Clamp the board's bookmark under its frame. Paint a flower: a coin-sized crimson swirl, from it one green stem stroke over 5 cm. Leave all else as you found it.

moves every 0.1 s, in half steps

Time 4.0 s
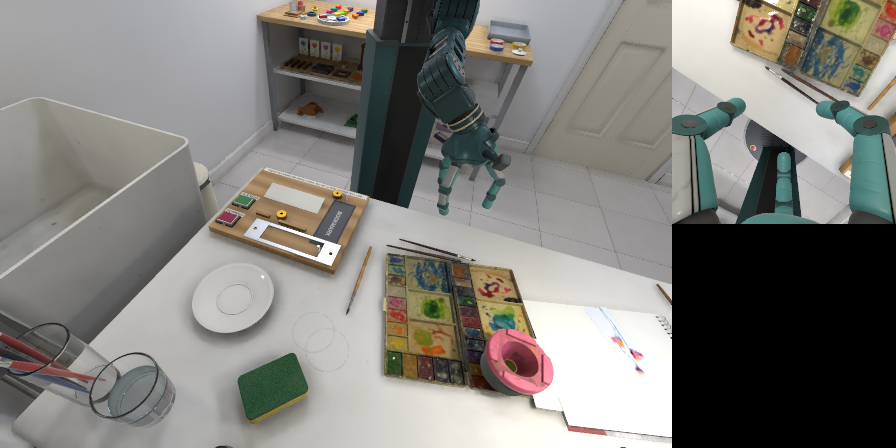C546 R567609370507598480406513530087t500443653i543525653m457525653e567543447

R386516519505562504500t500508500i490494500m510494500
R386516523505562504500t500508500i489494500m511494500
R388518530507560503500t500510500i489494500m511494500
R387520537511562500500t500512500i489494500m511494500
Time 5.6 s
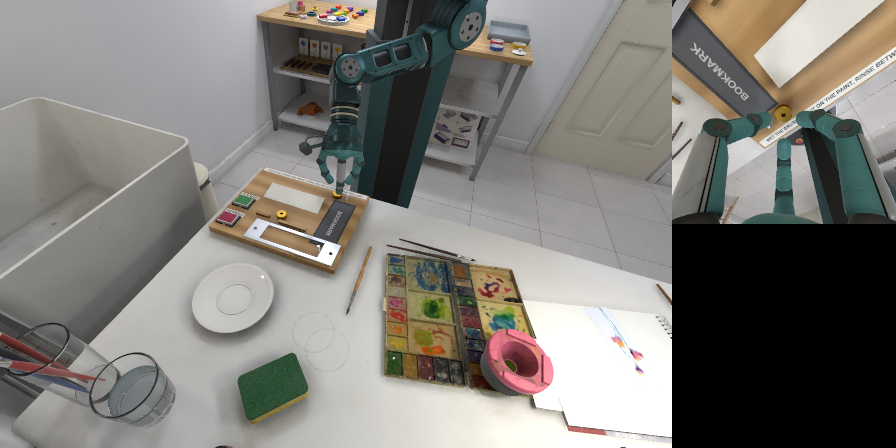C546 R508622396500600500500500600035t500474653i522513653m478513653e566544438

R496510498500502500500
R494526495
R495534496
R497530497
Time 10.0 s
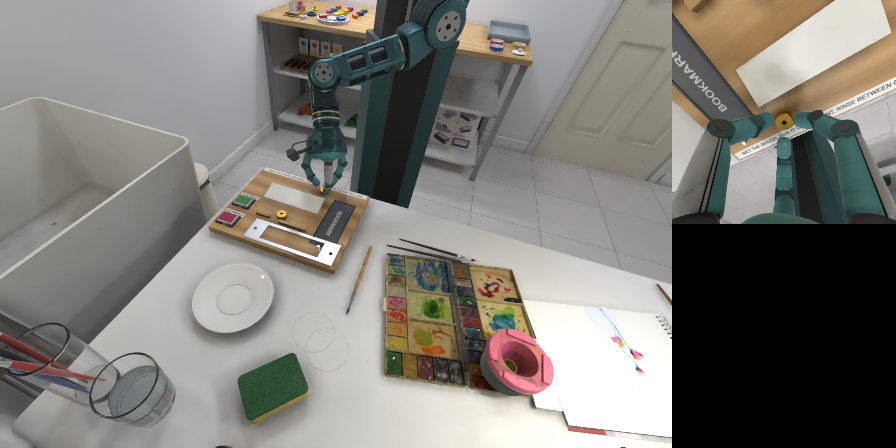C546 R499627399500600500484500599029t500477653i520511652m480511652e555543434

Rm499501500
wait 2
R492480474490506508500t500497500i503502500m497502500
R482464448479516517500t500491500i508505500m493504500
R477462426471522520500t500491500i508505500m492504500
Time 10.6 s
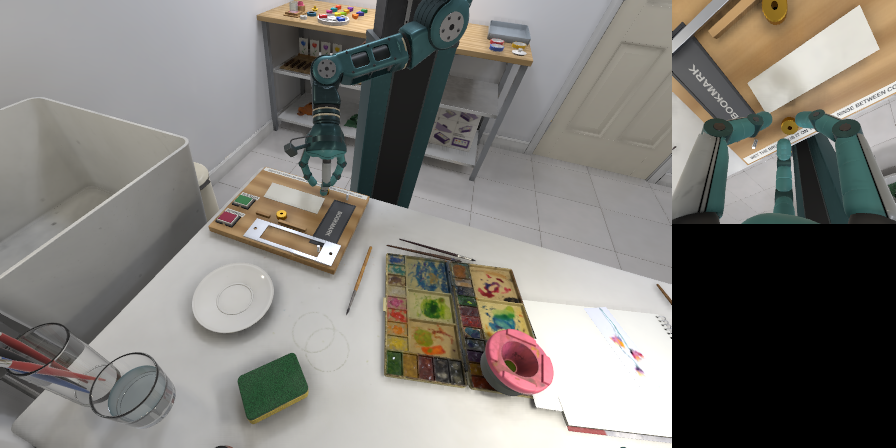C546 R497623394494600493489506599036t500473652i523513652m477513652e557543434

R473470413466526517500
R470480405466528511500
R466490401469530506500t500499500
R464496396475530497500
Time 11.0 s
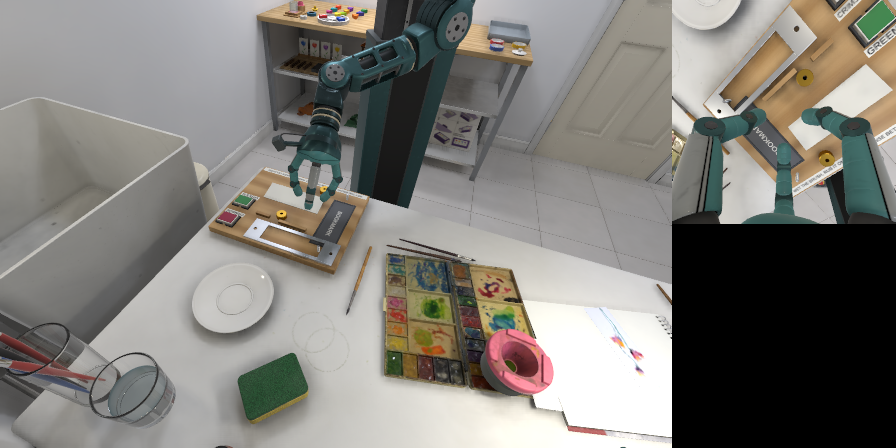C546 R491618374482595474507528596049t500467652i528516652m471517652e557543433

R464500396481530489500
R465506394489528482500
R468510402494526480500
R478506437497518488500
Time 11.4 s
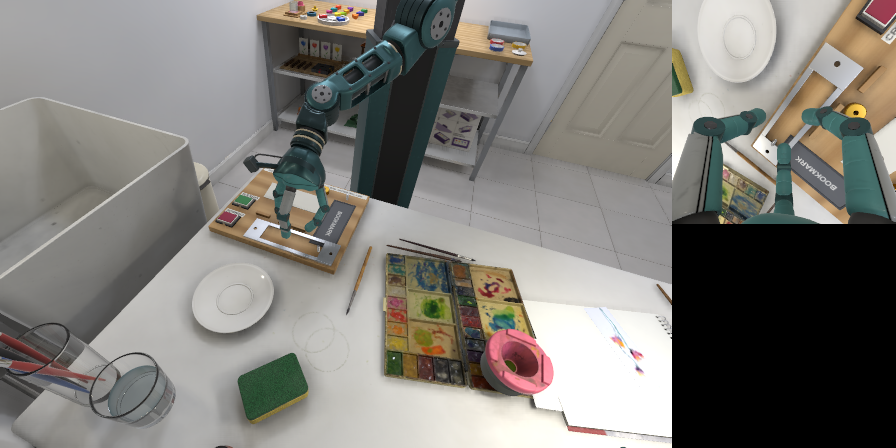C546 R483619353487594468530534589050t500467652i528516652m471517652e543539421

R493502477498508495500
R502500501
hold
hold
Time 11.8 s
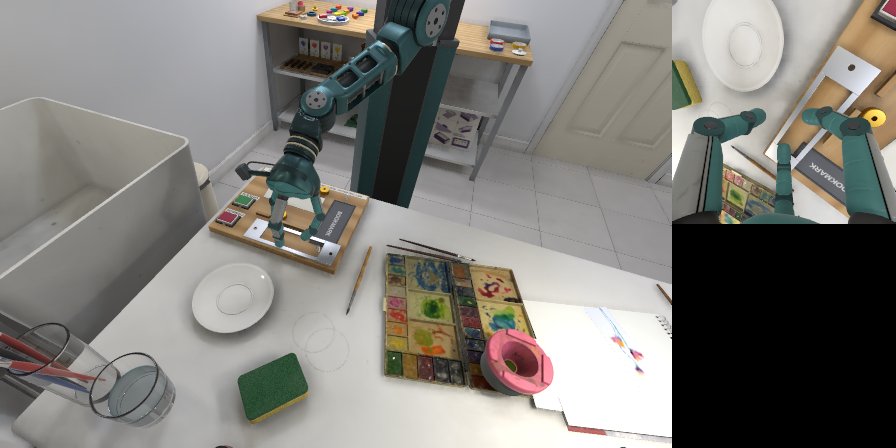C546 R482619350488594468534534588050t500467652i528516652m471517652e540538418

hold
R498504499
R500510500e500510500
R500514500e500516500
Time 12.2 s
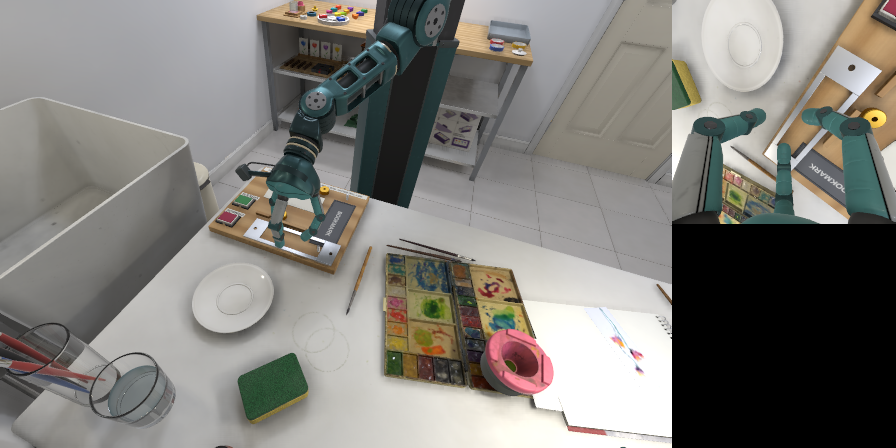C546 R482620350488594468533534588050t500467652i528516652m471517652e540539418

R502512501e502514501
R500502500
hold
hold
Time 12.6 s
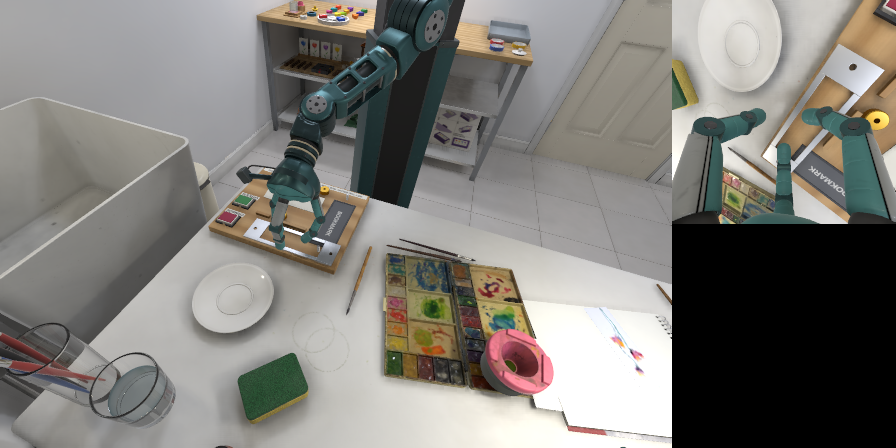C546 R482622350488594468533534588050t500467652i528516652m471517652e540540419

hold
R502518501
R502532501500498500500
R502532501
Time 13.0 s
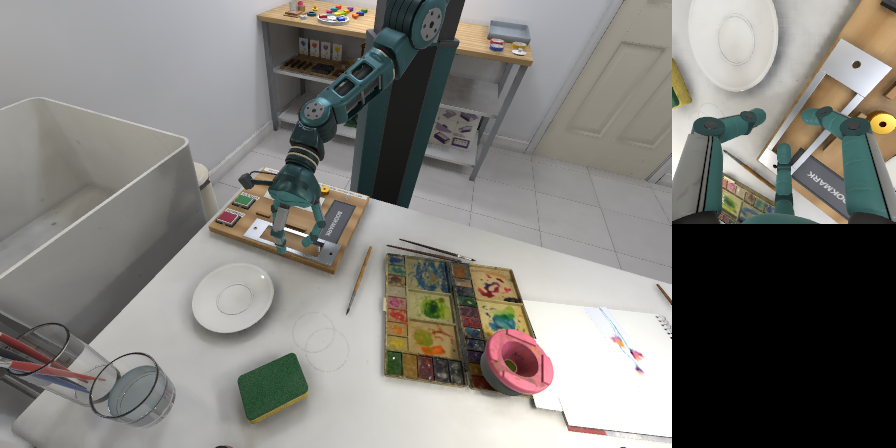C546 R482626350488594468533534588050t500467652i528516652m471517652e538539417

R499524497
R496514489
R493504481
R491500476
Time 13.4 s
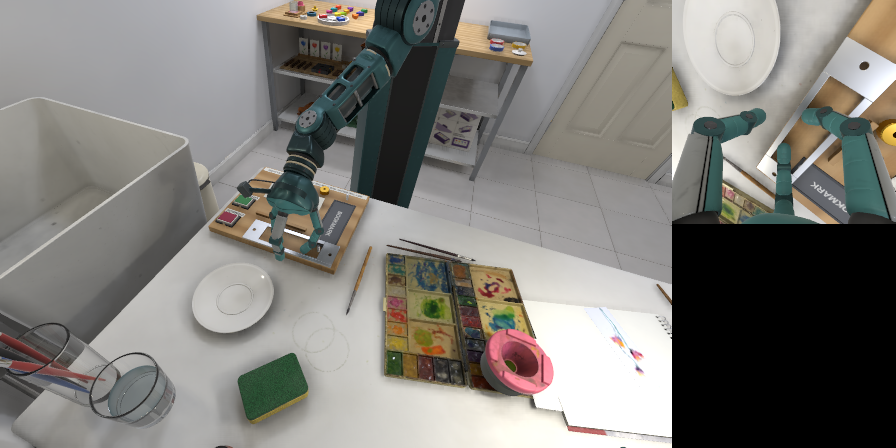C546 R481628347488594468533534588050t500467652i529516652m471517652e533536413

R491500476
R494500484
hold
hold
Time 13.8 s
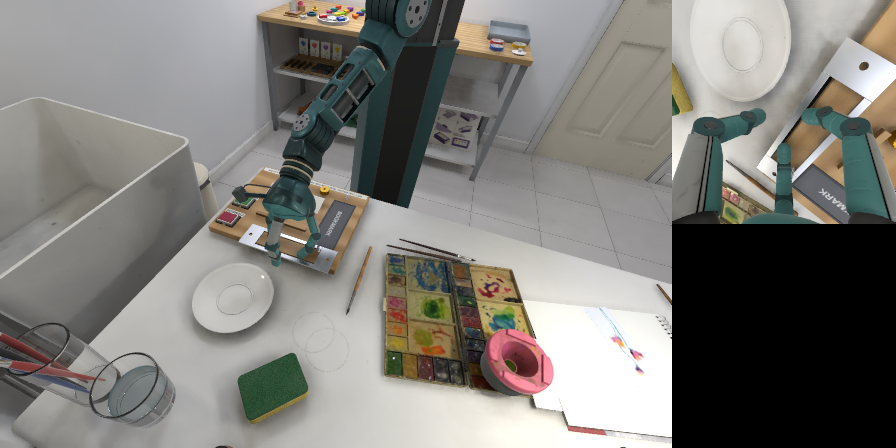C546 R480628345488594468533534588050t500467652i529516652m471517652e528532407

hold
hold
hold
R502492501t500494500i505503500m495503500
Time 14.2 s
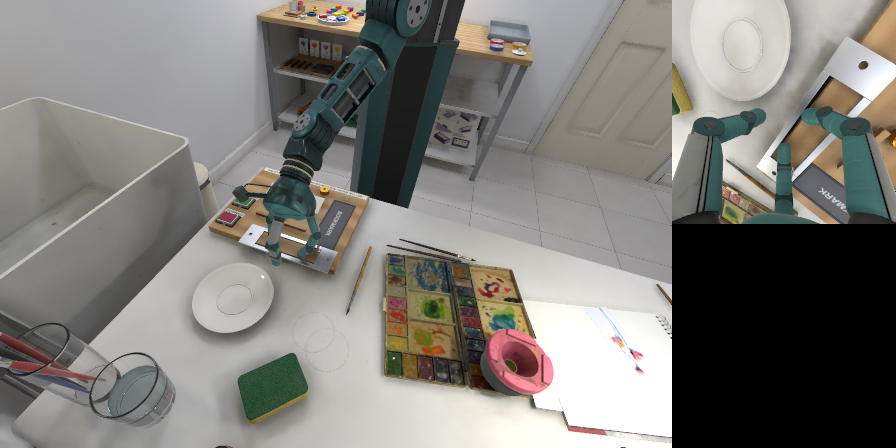C546 R480628345488594468533534588050t500467652i529517652m471517652e528532408

R504484506t500491500i508505500m492504500
R504474521504500500500
R501468536510500498500
R499470555518500495500
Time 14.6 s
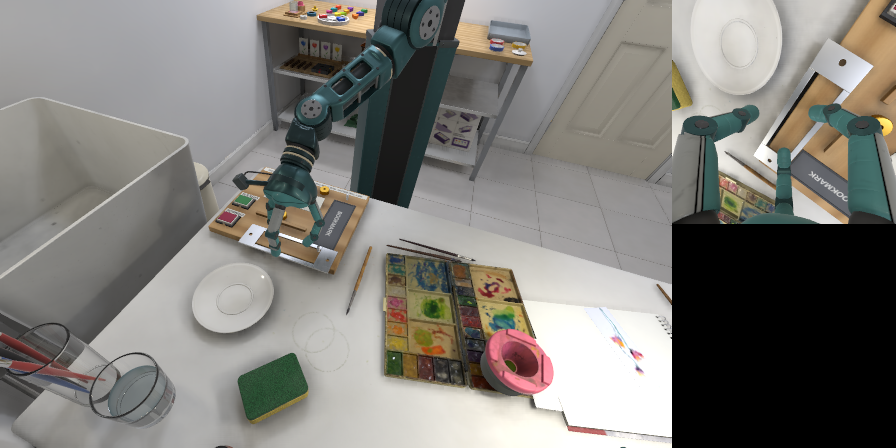C546 R481623350489595472533530590067t500458652i536521652m464521652e537539415

R498478572525500494500
R496488586530502492500
R497494595533502491500
R497498599536502488500
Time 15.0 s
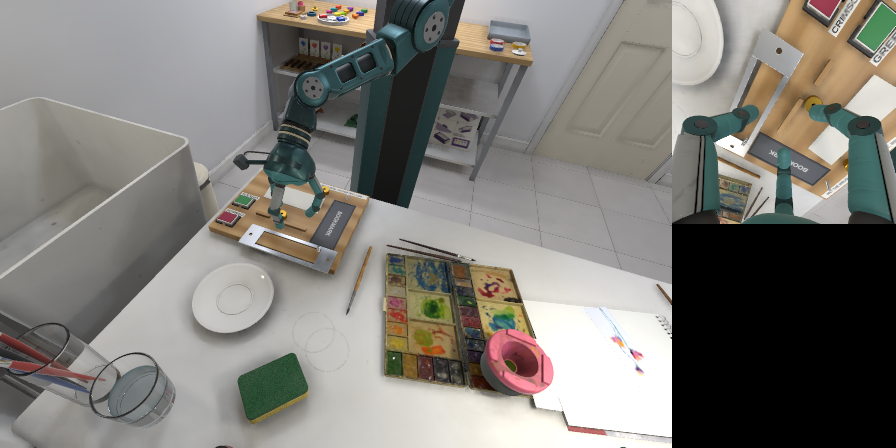C546 R481620369495600493534508593068t500458652i537521652m464521652e542542422

R500502603537500486500
R499502600539500487500
R498504598540500485500
R496504571529500489500
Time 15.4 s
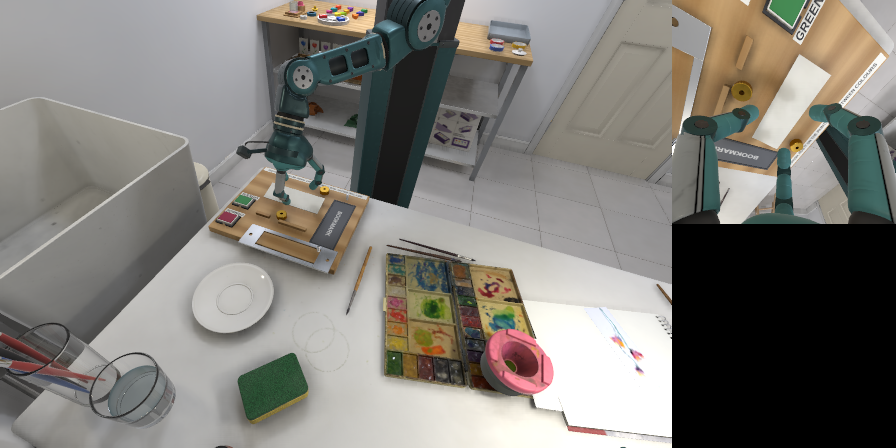C546 R481621390506598519534480592068t500458652i537521652m464521652e541542424

R498502534514500493500
hold
hold
R501500498
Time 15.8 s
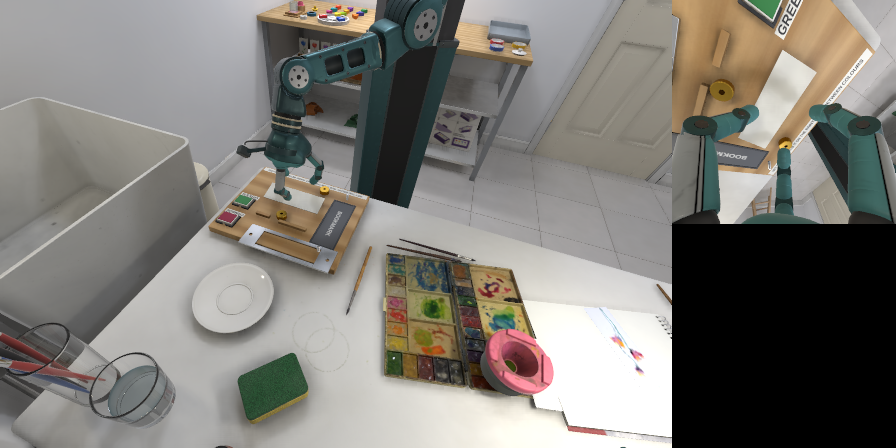C546 R481621393507597523534476591068t500458652i537521652m464521652e539541424

hold
R500504500
R499522497
R498536495
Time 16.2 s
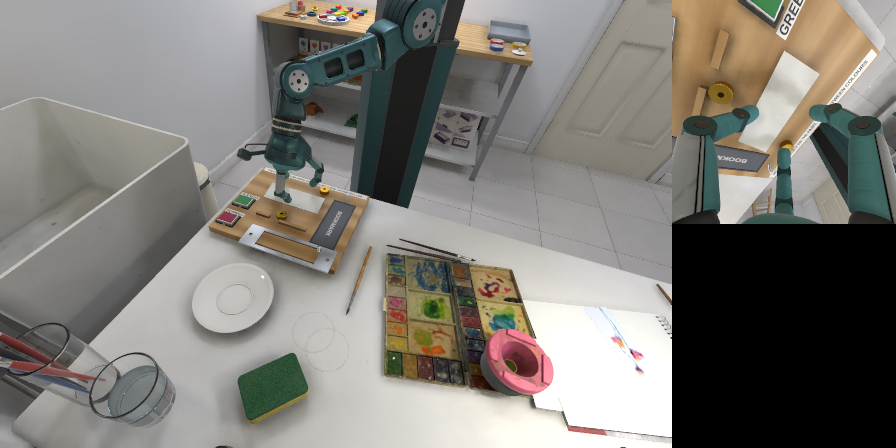C546 R481624392507597523534476591068t500458652i537521652m464521652e538541424

R499532497
R500520500
R499508502
hold
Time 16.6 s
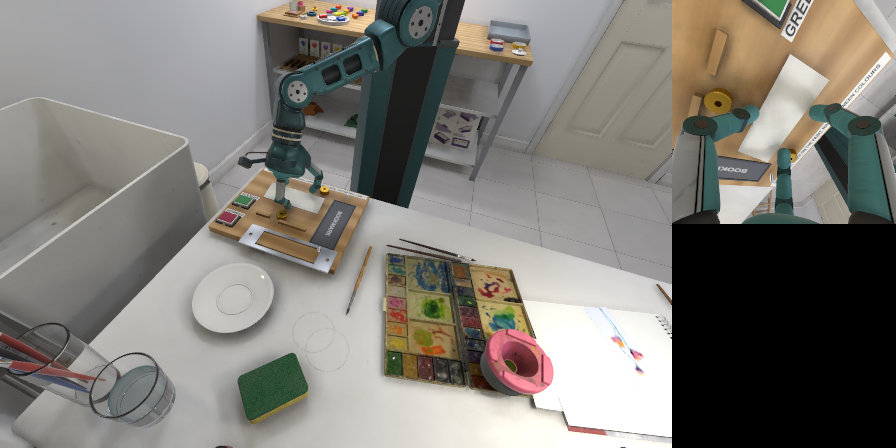C546 R481628392507597522534476591068t500458652i537521652m464521652e536540422

R502502501
hold
R502502501t500503500i497498500m503498500
R502504501t500508500i492496500m508496500
R504506502t500511500i490494500m510494500
